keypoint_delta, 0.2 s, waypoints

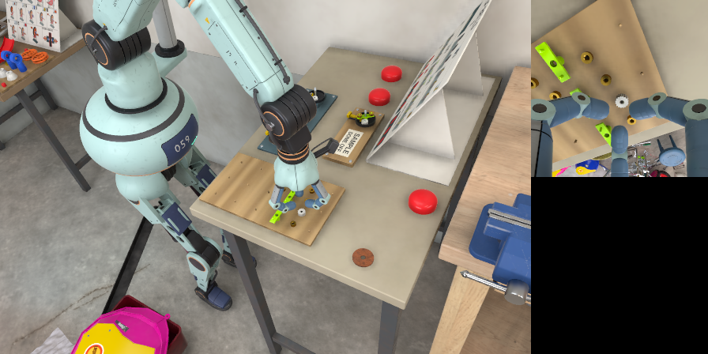R -36 710 586, -1 100 2, 1 2 -100, 24, tips 0 -20 133, 17 10 133, -17 10 133. Base. Camera 744, -11 72 68, 99 16 0

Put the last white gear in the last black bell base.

R500507498500501493500500502t500500500i500500500m500500500
